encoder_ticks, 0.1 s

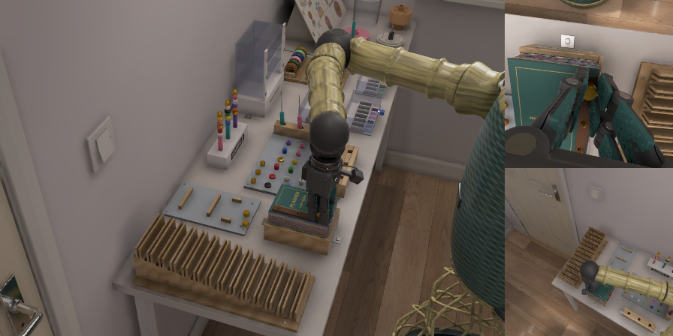R joints 85 29 98 129 -89 -97 -65, 496 33 120, -1 1 -100, 27 96 1, 13. Torso joints 559. Base. Camera 425 1062 1091, 17 -75 -64, -97 -23 1
3018,2381,3163,3516,1031,950,1309,13,559,0,0,2048

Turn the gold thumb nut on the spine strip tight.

3024,2379,3165,3515,1037,945,1607,0,554,0,0,2048
